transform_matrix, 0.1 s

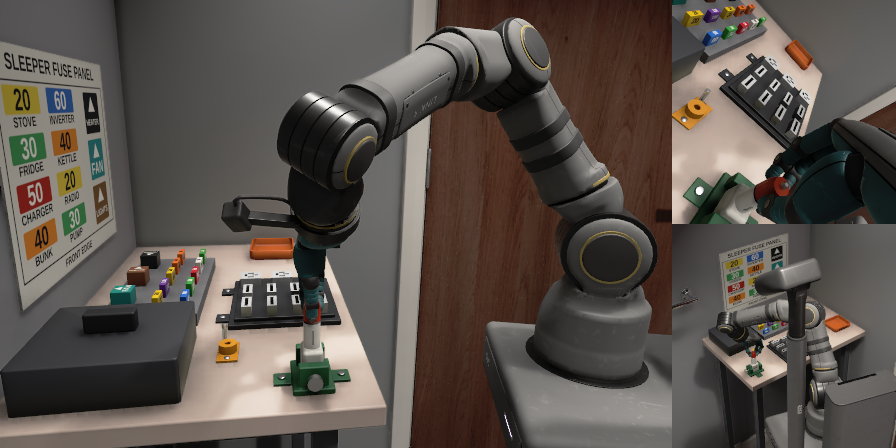R 409 152 972, 0 0 -100, 19 -98 0, 12, tips 13 27 105, 20 51 105, 5 51 105. Base. Camera 314 629 1188, 14 -96 -24, -99 -15 2
matrix: 0.982 0.189 -0.002 0.409 0.189 -0.982 0.002 0.152 -0.001 -0.003 -1.000 0.972; gripper: 0.012; thumb: 0.013 0.027 0.105; index: 0.020 0.051 0.105; middle: 0.005 0.051 0.105
base: 0.000 0.000 0.000

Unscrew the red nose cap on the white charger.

matrix: 0.739 0.674 -0.003 0.409 0.674 -0.739 0.000 0.152 -0.002 -0.002 -1.000 0.972; gripper: 0.000; thumb: 0.011 0.038 0.101; index: 0.019 0.046 0.104; middle: 0.005 0.048 0.104
